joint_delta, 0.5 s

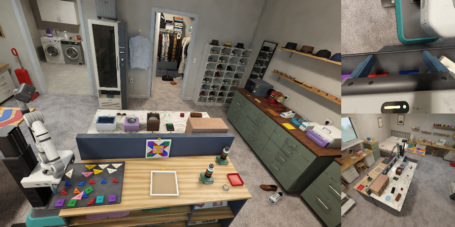R joints 49 1 146 -13 41 -39, 200 -213 21, -19 0 -98, 0 100 0, 110. Torso joints 359. Base. Camera 802 -1061 1255, 20 83 -53, 98 -16 13

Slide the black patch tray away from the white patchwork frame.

R521477501501522469500 B500500500
